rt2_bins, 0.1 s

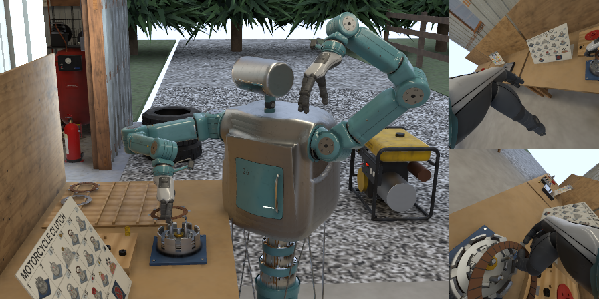R 508 -70 118, 1 0 -100, 75 66 1, 7, tips 18 31 107, 18 61 108, 7 44 70. L 325 306 496, 0 0 -100, -100 0 0, 96, tips 15 12 123, 21 -106 124, 4 -106 125. Base. Camera 1563 1000 776, -75 -60 -28, -63 78 0

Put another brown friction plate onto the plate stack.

0 127 136 128 128 128 128 247 128 128 128 128 128 128 128 128 128 128 128 128 128 128 128 0 128 128 128 128 128 128 128 128 128 128 128 128
